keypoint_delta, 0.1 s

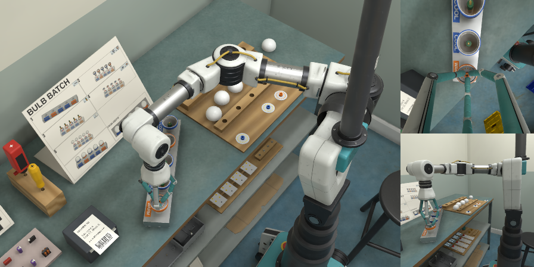R -127 1404 832, 0 100 0, 86 0 -51, 9, tips 0 -12 200, 9 5 199, -8 6 199. Base. Camera 1488, 0 79 61, 100 0 0

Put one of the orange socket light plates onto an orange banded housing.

R500503500508500495493500504t500508498i492494496m508494497 B500500500
